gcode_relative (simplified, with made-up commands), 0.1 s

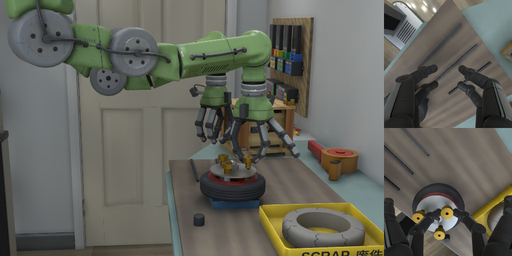R 547 7 125, 4 5 -100, 72 -69 0, 126, tips 19 -102 129, 18 103 128, -18 16 147, -18 -21 148. L 488 227 118, 0 0 -100, 72 69 0, 40, tips 18 28 147, 18 -28 146, -18 -28 146, -18 28 146. Base. Camera 275 -1089 442, 11 97 -22, 99 -11 1

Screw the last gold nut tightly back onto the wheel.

T1 G91 G1 X1.4 Y-3.6 Z-0.4 A0.0 B0.0 C-12.3 S126.1
T2 G91 G1 X0.0 Y0.0 Z0.0 A0.0 B0.0 C0.0 S39.4
